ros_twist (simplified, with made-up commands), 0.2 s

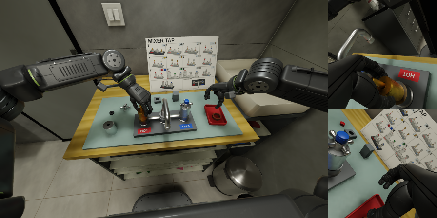R 451 -252 112, 0 0 -100, 96 29 0, 49, tips 12 8 105, 20 70 106, 6 70 105, -8 34 56, -18 33 50. L 437 51 101, -1 0 -100, 58 82 0, 34, tips 12 -15 105, 20 -62 106, 5 -61 106, -8 -34 55, -18 -33 50. Base. Head -6 48. Camera 133 -9 445, 66 -7 -74, -10 -99 0

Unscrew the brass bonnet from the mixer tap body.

right_twist: {linear: {x: -0.002, y: 0.000, z: 0.001}, angular: {x: 0.00, y: 0.00, z: 0.00}}
right_gripper: {position: 0.049}
right_thumb: {thumb_x: 0.000, thumb_y: 0.000, thumb_z: 0.000}
right_index: {index_x: 0.000, index_y: 0.000, index_z: 0.000}
right_middle: {middle_x: 0.000, middle_y: 0.000, middle_z: 0.000}
right_ring: {ring_x: 0.000, ring_y: 0.000, ring_z: 0.000}
right_little: {little_x: 0.000, little_y: 0.000, little_z: 0.000}
left_twist: {linear: {x: 0.001, y: -0.001, z: -0.003}, angular: {x: -0.01, y: -0.01, z: -0.04}}
left_gripper: {position: 0.016}
left_thumb: {thumb_x: 0.000, thumb_y: -0.011, thumb_z: 0.000}
left_index: {index_x: 0.000, index_y: 0.028, index_z: 0.000}
left_middle: {middle_x: 0.000, middle_y: 0.023, middle_z: 0.000}
left_ring: {ring_x: 0.000, ring_y: 0.000, ring_z: 0.000}
left_little: {little_x: 0.000, little_y: 0.000, little_z: 0.000}
cmd_vel: {linear: {x: 0.000, y: 0.000}, angular: {z: 0.00}}
head: {pan: 0.00, tilt: 0.00}
